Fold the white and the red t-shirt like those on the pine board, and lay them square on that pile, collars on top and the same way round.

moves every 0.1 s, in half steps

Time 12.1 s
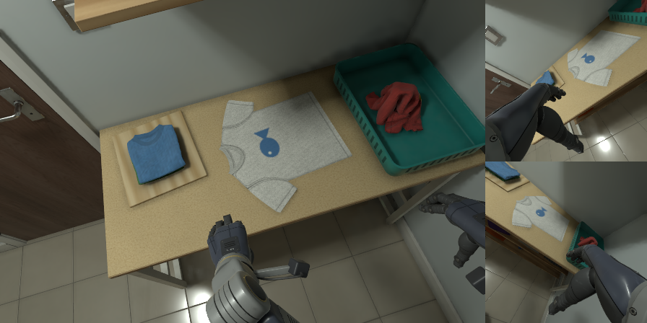C562 R588658288500600500475500597096t515488623i521606624m504606625r487607622l472604602e658647240 L486664283500600500525500403096t515512623i521394624m504394625r487393622l472396602e538661224

R498498496 L498500496
B503500500
L499498498 B510500500
B521500500
B531500500
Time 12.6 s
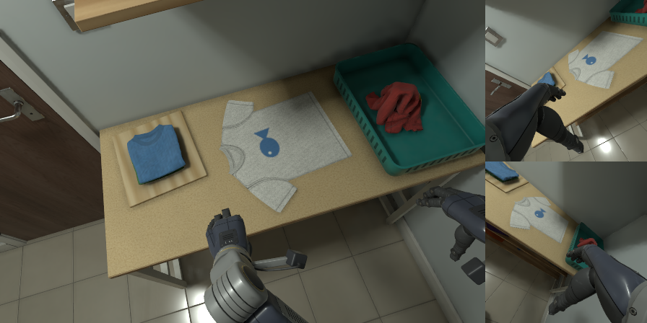C562 R586657293500600500475500597096t515488623i521606624m504606625r487607622l472604602e656647244 L484663288500600500525500403096t515512623i521394624m504394625r487393622l472396602e537661229

B539500500
B546500501
B550500501
B553500500
B553500500
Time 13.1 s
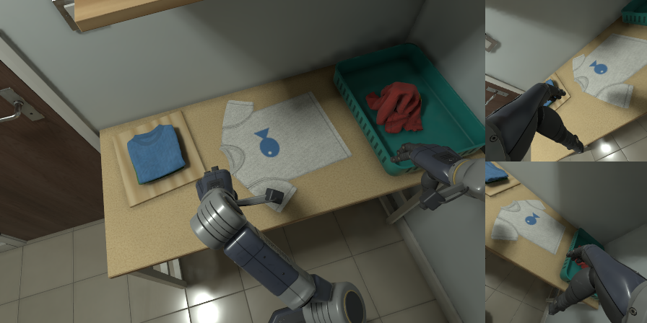C562 R579658320500600500475500597096t515488623i521606624m504606625r487607622l472604602e650647270 L477664315500600500525500403096t515512623i521394624m504394625r487393622l472396602e530661254

B552500501
B548500501
B543500500
B536500500
B528500500
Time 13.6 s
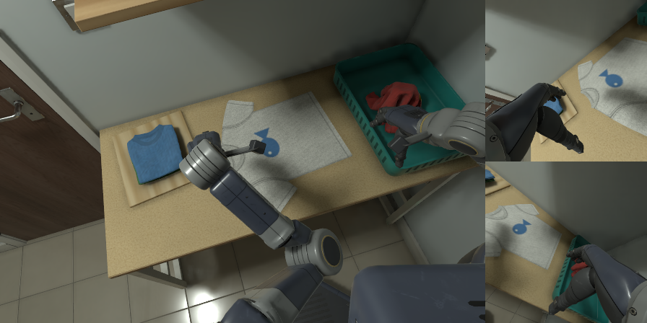C562 R573658344500600500474500597096t515488623i521606624m504606625r487607622l472604602e643647294 L471664339500600500526500403096t515512623i521394624m504394625r487393622l472396602e524661278

B518500500
B508500500
hold
hold
hold
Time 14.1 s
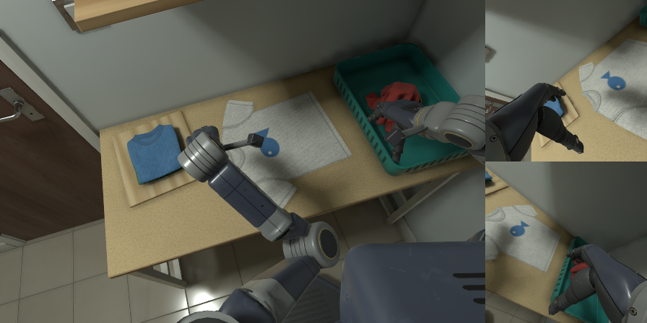C562 R572657346500600500475500597096t515488623i521606624m504606625r487607622l472604602e642647299 L470664341500600500525500403096t515512623i521394624m504394625r487393622l472396602e523661283

hold
hold
hold
hold
R500498496 L499498494
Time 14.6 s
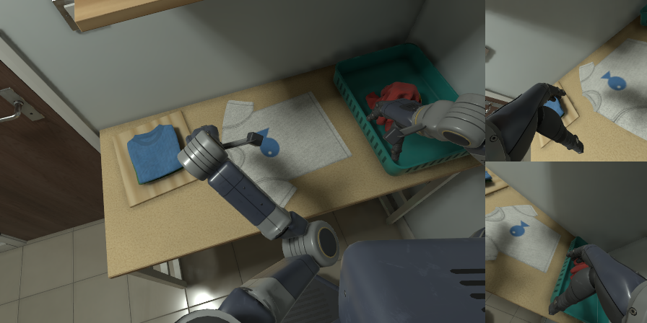C562 R572658347500600500474500597096t515488623i521606624m504606625r487607622l472604602e642647299 L470664342500600500526500403096t515512623i521394624m504394625r487393622l472396602e522661283

hold
Rr500499500 Lr500501500
R498504501t500501500i500499500m500499500 L500504500t500499500i500501500m500501500
R496512502t500502501i500498501m500498500r500498500l500498501 L501512502t500498501i500502501m500502500r500503500l500502501
R495522507t500505502i500497501r500498500 L504522503500498500500t500495502i500503501r500502500
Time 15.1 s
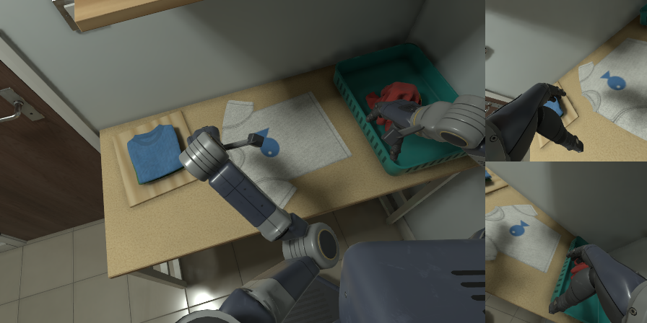C562 R572660348500600500474500597096t515489623i521604625m504605625r487605622l472603603e642648299 L470666342500600500526500403096t515511623i521396625m504395625r488395622l472397603e522662282

R495532512502498499500i500496501m500498500r500498500 L506528503t500496501i500504501m500502500r500502500
R494540515503496501500t500506501m500499500r500496500l500498501 L509534504t500495501m500501500r500503500l500502501
R493546517t500510502i500495501m500498500r500494500l500496502 L508542507502498499500t500491502i500505501m500502500r500505500l500503502
R493548517503498501500t500502500i500497500m500495500l500499501 L509544509t500497500i500502500m500505500l500501501
R493548517t500502499i500496500m500495500r500495500l500498501e494524481 L511544508501498502500t500498500i500504500m500505500r500505500l500502501
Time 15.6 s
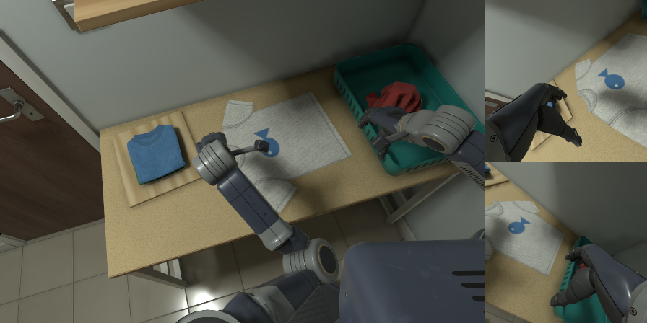C562 R570672353499600501472499596086t515498625i521598626m504601625r488598622l472600604e640656294 L473677345500600500527500404088t515503625i521402626m504399625r488401622l472399604e522668275

R494548519503498501500m500495500l500496502e495522482 L510544506501496502500t500501499m500505500l500503501
R494548519503498501500t500502499i500497499m500495500r500495500l500497502e491524484 L510542506i500503500m500505500r500505500
R493548517503498501500t500503500i500497500m500495500l500495502e490524485 L511542508502498499500i500503500m500505500l500501500
R492548518t500505500i500496500m500495500r500495500l501498501 L509544509t500500499i500503500m500505500r500505500l500505502
R493548520503498501500t500505500i500495500m500495500r500496500l501495502 L508544507500498500500t500497500i500503500m500505500e498514476
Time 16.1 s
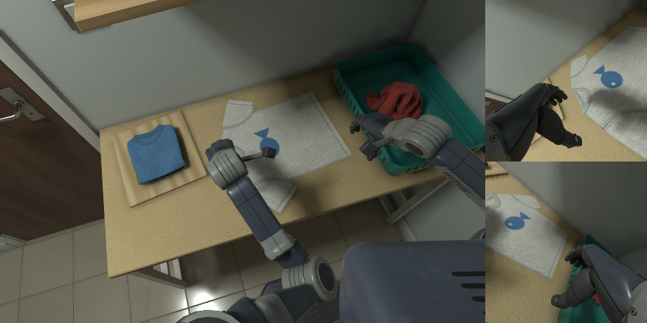C562 R569686359499600503470497595076t515502624i521592626m504594625r488592622l473593608e637663290 L476690347500600501530501404081t515503625i521407626m504406625r488407622l472405606e521675267

R494548519504498500500t500505500m500495500r500495500l500496501 L510544506500496500500t500496500i500503500m500505500r500505500l501506503e499512478
R493548517504498500500t500504500i500496500m500495500r500496500 L511542508t500496500i500503500m500504500e497514477
R493548517503498501500t500505500i500495500m500495500r500495500l500495501 L511542508t500496500i500503500m500505500r500505500l501505502e494514481
R494548519t500505500i500495500m500495500r500496500 L510544506502498499500t500496500i500503500m500504500l500504501e494512481
R494548519502498499500t500505500i500495500m500495500r500495500l500495500 L510544506t500494500i500503500m500505500r500505500l500505501
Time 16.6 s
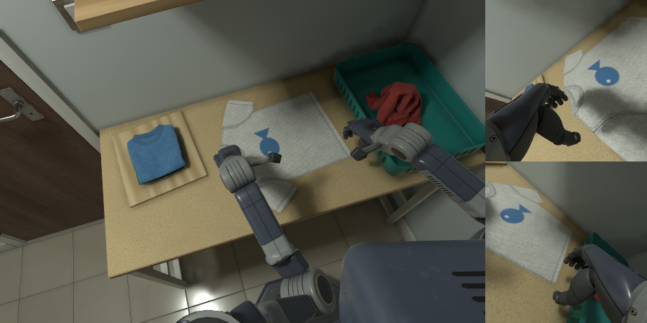C562 R567701365498600505469495595062t515509624i521585625m504586625r488585622l473587609e634668287 L480702350500600501532501405069t515496625i521411626m504413625r488413622l473412609e520678261

R492546518503496501500t500505500i500495500m500495500r500496500 L509542509501498502500t500496500i500503500m500504500
R492546518i500498500m500499500r500495500l500496500 L509542509501498502500t500497500i500503500m500505500r500504500l500504500
R495544516503498501500t500514499i500493500m500496500 L510540506500498500500t500497500i500503500
R496538514t500504500i500496500m500495500r500496500l500497500 L507534505502498499500t500496500i500504500m500503500r500503500
R497528511t500507500i500495500m500497500r500498500 L506526503502498499500i500504500
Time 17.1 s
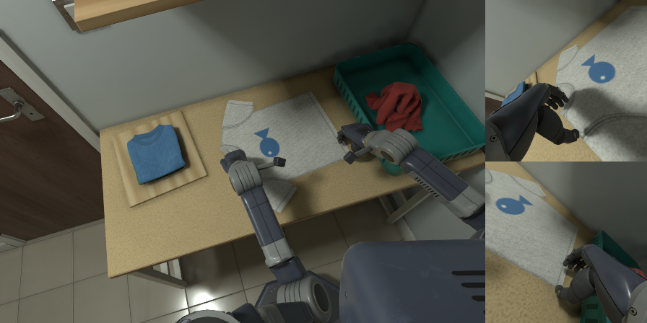C562 R566713370498600506466494594045t515519624i521578625m504580625r488579622l473581609e631672286 L482713353499600502534502406058t515491625i521416626m504419625r488418622l473417609e518681257

R495518507t500497500i500499500m500497500 L505518502t500496500i500504500
R496510502t500497500 L502508499t500496500i500501500m500502500
Ri500501500 L499502498t500488499i500505500m500503500
Lt500499500i500501500m499500500
Lm500499500
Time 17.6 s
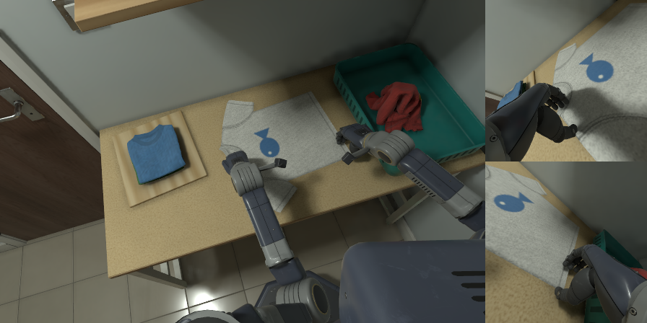C562 R566715371498600506466493594047t515516624i521578625m504578625r488579622l473580609e630673286 L483715353500600502534502406047t515483624i521421626m504421625r488419622l473417609e518682256

Lm500498500
Lt500502500
hold
R496496497 L498498496
hold
L498498496
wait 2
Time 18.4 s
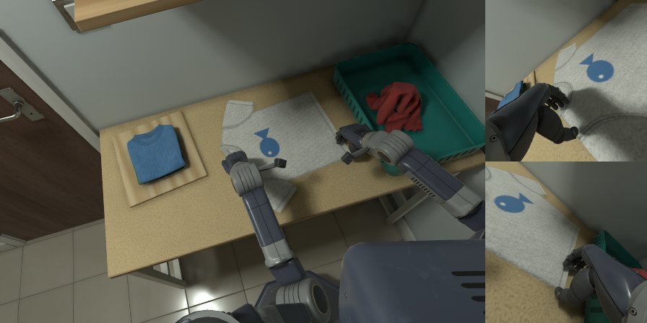C562 R565715371498600506466493594047t515516624i521578625m504578625r488579622l473580609e629673286 L483715353500600502534502406052t515487625i521420626m504420625r488419622l473417609e518682256

R499500498 L499502498
R499502498 L499504498
R496506497 L499506498
R496510497 L499510498
R496512497e501498502 L502512499
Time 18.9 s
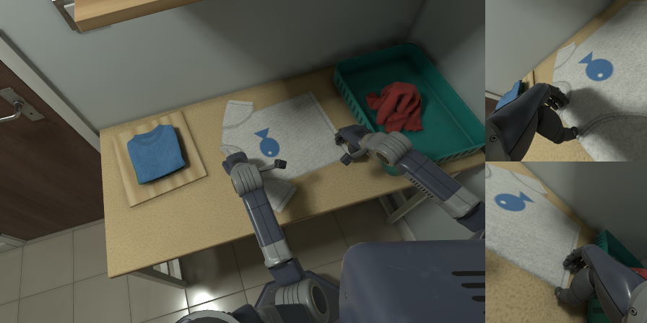C562 R565717371498600506466494594047t515516624i521578625m504578625r488579622l473580609e629673286 L483717353500600502534502406052t515487625i521420626m504420625r488419622l473417609e517682256

R497512499e501498502 L502512499
R497510499 L502512499
R495510498 L501510497
R495512498 L499512498
R497514499 L500514500
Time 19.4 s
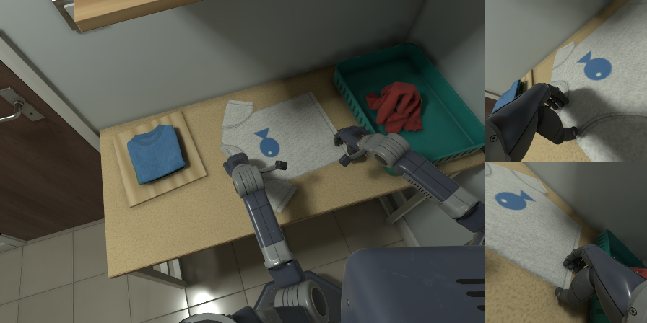C562 R565718371498600506466493594047t514516624i521578625m504578625r488579622l473580609e629673287 L484718353500600502534502406052t514486624i521420626m504420625r488419622l473417609e517682256

hold
Rt502500501
L499514498
Lt502500500
Rt503501501 Li501500499
R497508499 L499508498
R497504499t502503501i500498500m500498500r500498500l500498500 L499502498r500503500l500503500
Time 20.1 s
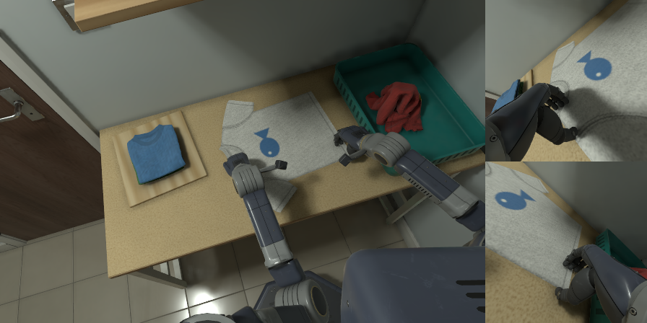C562 R565718371498600505466494594047t514516624i521578625m504578625r488579622l473580609e629673287 L484718353500600502534502406052t514487624i521420625m504420625r488419622l473417609e517682256

R497502499503498501500t501505500i500497500r500493500l500494500 Lt501492500i500504500m500502500r500506500l500506500
Rt502513498i500493499m500497499 Lt502483498i499508500m500504499
Rt502520496i500491498m500495499l500495500 Lt502477496i499511499m500506499
Rt501502500i500501500m499500500r500503500l500503500 Lt502481497i499509499m500506499r500503500l500503500
Rt500493501m500501501 Lt500493499m500505500r500505500l500505500
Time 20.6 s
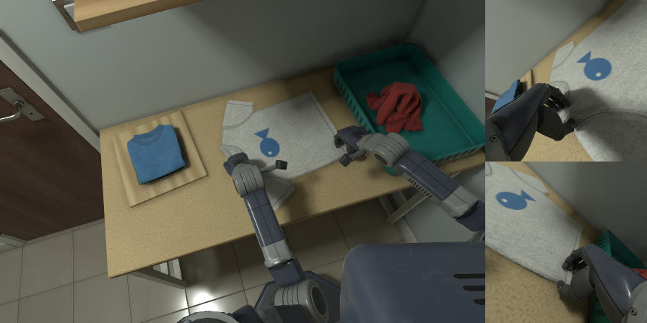C562 R564718371498600506465494594028t516529623i521570624m504573625r488572622l473574609e629673287 L484718353500600502534502406026t516468621i520429624m504425624r488425622l473423609e517682256

Rt499488502 Lt500502501i500503500m500504500r500506500l500507500
Rt499488501 Lt499505502r500506500l500506500
Rt499492501i500499500m500498500r500498500l500498500 Lt499505502i501501501
Rt499493501i500498500 Lt499506502i500499501m500500501r499500500l500499500
Lt499509502i500496501m500498501r500495500l500495500
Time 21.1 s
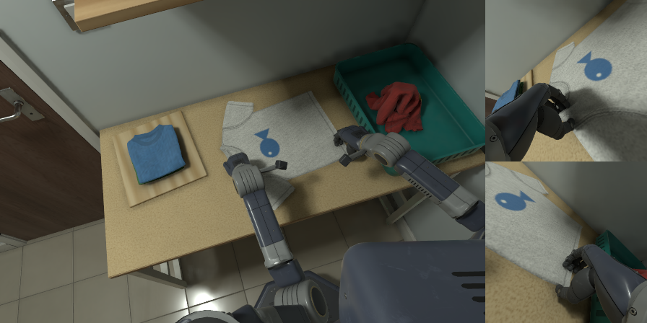C562 R564718372497600507466493594039t515520624i521574625m504574625r488575622l473577609e629673287 L483718353499600502534502406026t516470623i521431625m504428624r488432622l472430609e517682255

Lt499512501i500494500m500496501r500492500l500492500
Lt499512501i500493500r500493500
Lt500512501m500497500
Lt500510500i500496500m500498500
Lt500509500i500499500m500498500
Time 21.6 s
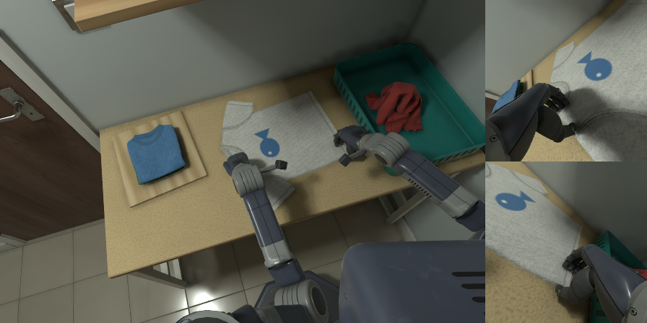C562 R564718372497600507466493594038t515520624i521573625m504573625r488574622l472576609e629673287 L483718353500600502534502406040t515480624i521424625m504424625r487424622l472422610e517682255

Rt499499500i500498500m500498500r500498500l500498500 Lt500503500i500503500m500501500r500502500l500502500
Rt500504500r500494500l500494500 Lt501493500r500505500l500505500
Rt501512498i500494499m500496499 Lt501481497i500508499m500504499
Rt502520495i500490498m500495498r500495500l500495500 L499502498t502472494i500512498m500507499
Rt499500500i500501500m500501500r500503500l500503500 Lr500502500
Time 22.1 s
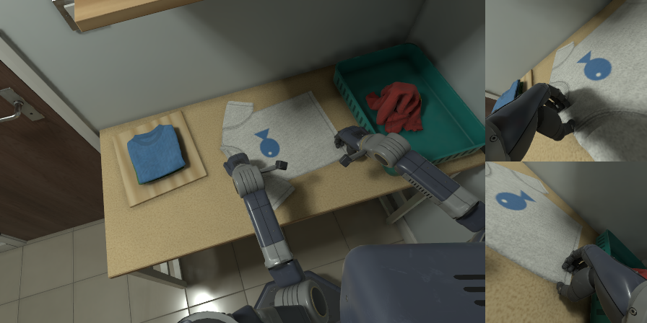C562 R564718371498600506466493594024t516530623i521567624m504570624r488568622l472570609e629673286 L484718353500600502534502406023t516467622i521431624m504427624r487429622l472427610e517682255

Rt499492502i500504501m500502501 Lt501490498i500506499m500505500r500504500l500503500
Rt499486503 Lt500502502i500502500m500504500r500506500l500506500
Rt500497501i500499500m500500501r500495500l500495500 Lt499507503i500500501m500502500r500504500l500505500
Rt500504499i500496499m500498499 Lt499511503i500497501m500500501r500499500l500501500
Rt500509498i500494499m500497499r500494500l500494500 Lt499516503i500495501m500497501r500496500l500496500
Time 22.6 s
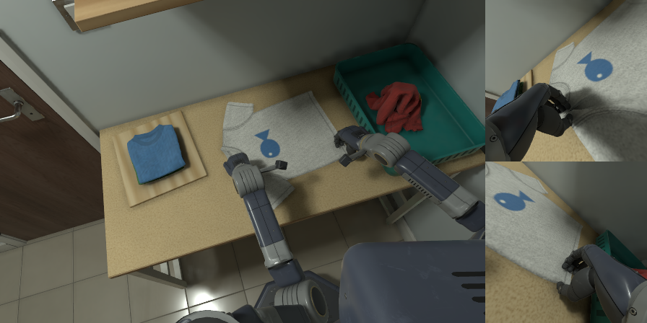C562 R564718371497600506466493594028t515527624i521569625m504571625r488568622l472570609e629673286 L484718353499600502534502406013t516462621i521435624m504432624r487434622l472432610e517682255

Rt500497501i500500501m500499500r500502500l500502500 Lt499515503i500494501m500497501r500495500l500495500
Ri500502501 Lt499511502i500494501m500497501
Lt499508502i500495501m500497501
Rt499493501 Lt500507501
Rt500499500i500498500m500499500r500494500l500494500 Lt500499500i500501500m500501500r500506500l500506500
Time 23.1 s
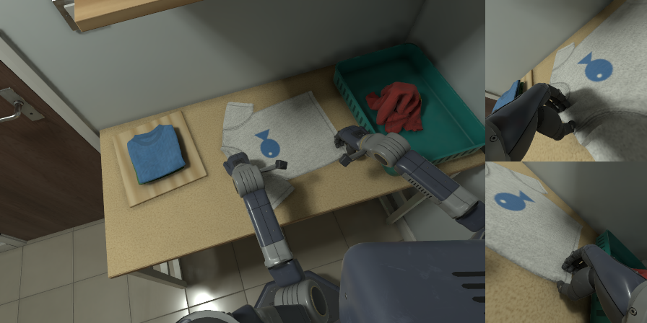C562 R564718372497600507466493594026t515528624i521569625m504570625r488570622l472571609e629673286 L484718353500600502534502406030t515474624i521429625m504430625r487429622l472427610e517682255

Rt500505499i500495499m500498499 Lt500494499i500504499m500502499
Rt501510498i500493499m500497499 Lt501489498i500506499m500503499
Rt501511497 Lt501486497i500507499m500504499
Rt501515496i500492498m500496499r500499500l500499500 Lt502481494i500509498m500505499
Rt501513496i500492498m500495499r500498500l500498500 Lt502482493i500511497m500507498r500502500l500501500
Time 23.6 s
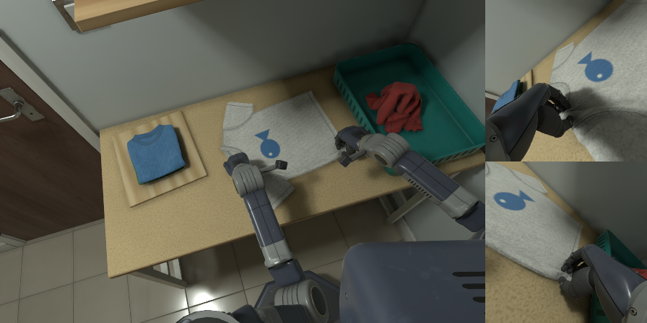C562 R564718371498600506466493594010t516539621i521562624m504566624r488563622l472565609e629673286 L484718353500600502534502406012t516461621i521435624m504433624r487435622l472433610e517682255

Rt501513496i500492498m500495499 Lt502484494i500511497m500507498r500503500l500502500
Rt501511496i500492498m500495499r500497500l500497500 Lt501491497r500503500l500503500
Rt501511495i499491497m500495499r500497500l500497500 Lt501489495i500509497m500506499r500502500
Ri499490497r500497500l500497500 Lt501486493i499512496m500507498r500502500l501503500
Rt501513494i499488496m500496499r500497500l501497500 Lt501484492i499513496m500507498r500502500
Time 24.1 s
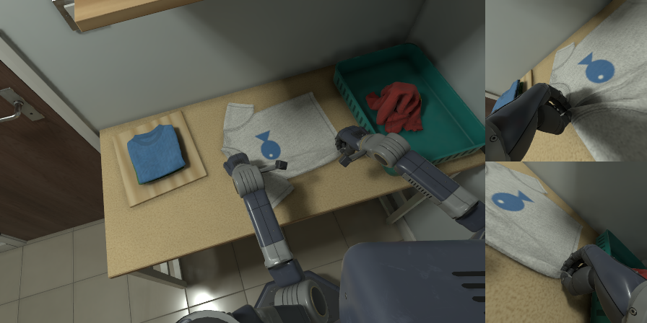C562 R564718371497600506466493594000t516546620i521559624m504559623r488559622l472561609e629673286 L484718353500600502534502406000t517454619i521439624m504438624r487439621l472437610e517682255

Rt502515493i500487495m500496499 Lt502482491i499515495m500508498r500502500l500502500
Rt502518491i500485494m500495499r500498500 Lt502481491r500502500l500502500
Rt503521489i499483493m500494498r500498500l500498500 Lt502480490i500516494m501508497r500502500l500502500
Ri498482493 Lt502480489i500517494m501509497r500502500l500503500
Rt503521488r500498500l500498500 Lt502479489i499518494r500502500
Rt503522488i500481493m501494498
Rr500498500l500499500 Lm500509496r500501500l500501500
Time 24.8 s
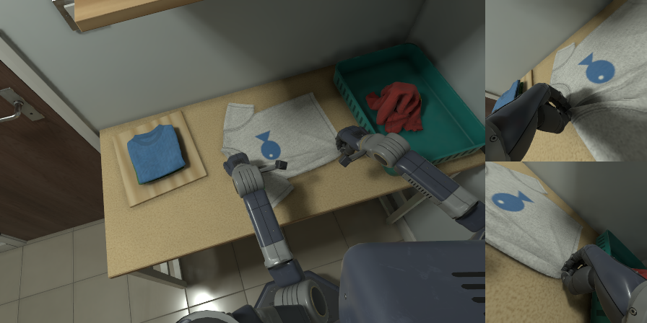C562 R564718371497600507465493594000t516547620i520559625m504557623r488555622l473557609e629673286 L484718353500600502534502406000t517453620i520439625m504440625r488443621l472441610e517682255

Ri500480492l500499500 Lt502478488i500519493m500510496r500502500l500502500
Rt503522488m500493498r500498500l500498500
Lt502477487
Rm500493497 Li498519492
Rt503522488i497480492l500499500 Lt502476487
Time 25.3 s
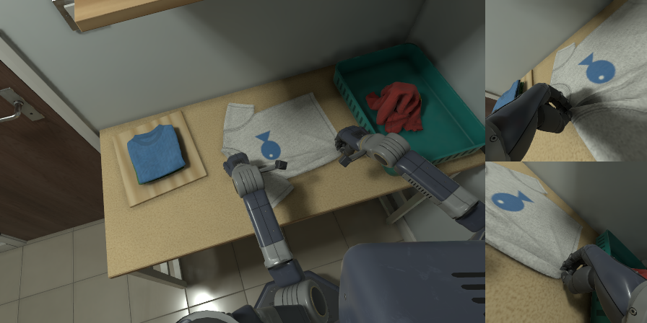C562 R564718371498600507466493594000t516548620i522559625m504556624r488553622l473555609e629673286 L484718353500600502534502406000t518454621i522439625m504441625r488445621l472443610e517682255

Rm501493497
Li499520492m501510496l500501500
Rt505523487i501479491m501492497r500499500 Lr500501500
Rl500499500
hold
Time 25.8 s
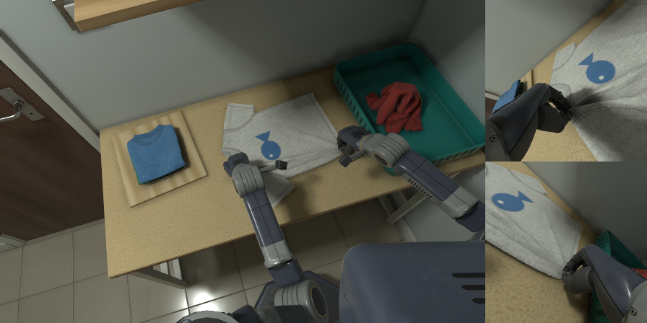C562 R564718371497600507465493594000t513548620i516559625m504556624r488552622l472554609e629673286 L484718353500600502534502406000t518453621i521439625m505441625r488446621l472444610e517682255

R501494497 L499496498
R500484496 L500488496
R500474496 L500478496e513492507
R499466494 L499470494
R498458492i503478491 L500464491
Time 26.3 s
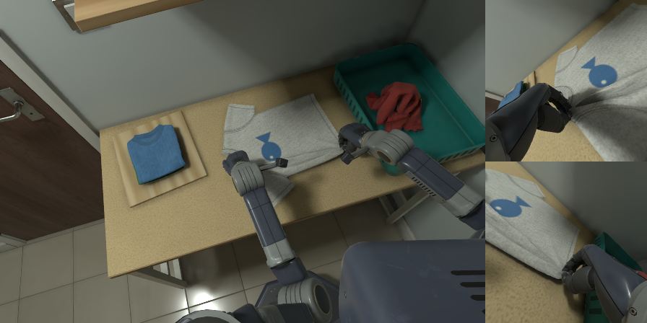C562 R565712371498600506466493594000t514548620i517559625m504556624r488552622l472554609e630672287 L484713352500600502534502406000t518453621i522439626m505441625r488446621l472444610e519681256

R499454489 L502460492
R499454489500502500500 L501460490501500502500
R501454490503502501500e511486508 L500460488503500501500
R500454488e513484507 L502460487504502500500
R500454488503502501500e508486507 L502460487505502502500
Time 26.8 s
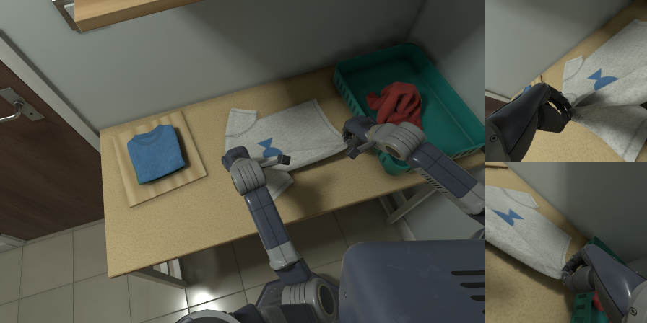C562 R565701369497600508466492594000t514548621i517559626m504556624r488552622l472554609e633669289 L484703350499600504533504406000t518453621i522439626m505441625r488446621l472444610e521680256

R500454487t505524486 L501460486
R501454486503502501500 L500460484503502501500
R501454486 L503460485505502502500
R503454485 L505462484505502502500
R502454483503502501500 L504462482503502501500e512492498
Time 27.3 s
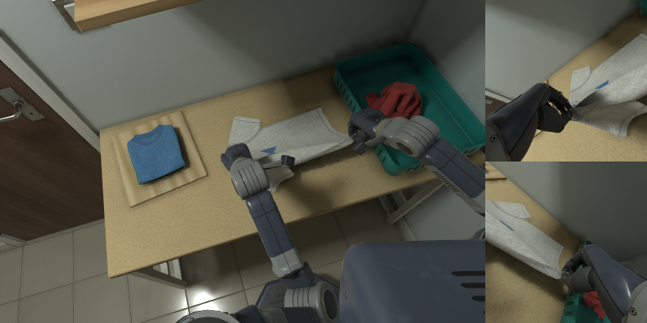C562 R566687365497599510468489594000t514548621i517559626m504556624r488552622l472554609e635666290 L485691346497600508531509405000t518453621i522439626m505441625r488446621l472444610e522679255

R502456483 L503462480503502501500e513490500
R502456483503502501500 L502462478503502501500e511496499
R501456481 L503464480505502502500e508498498
R500460484503500501500 L504466482
R501466486 L502472483503500501500
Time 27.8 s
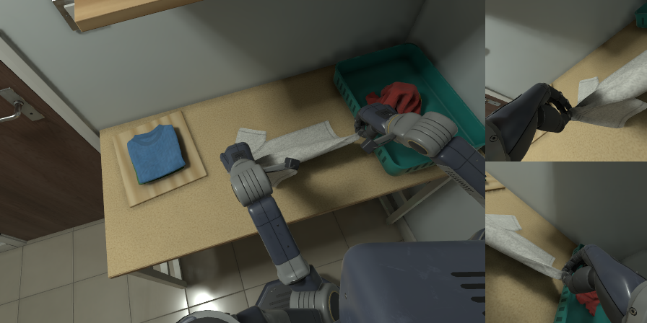C562 R566676361496599513470487594000t514547621i517559626m504556624r488552622l472554609e637662292 L487681342496599512530513405000t518453621i522439626m505441625r488446621l472444610e525678255

R502474487502502499500 L501478486
R500480491 L500486488
R499490494 L501492493
hold
L497500499503500501500
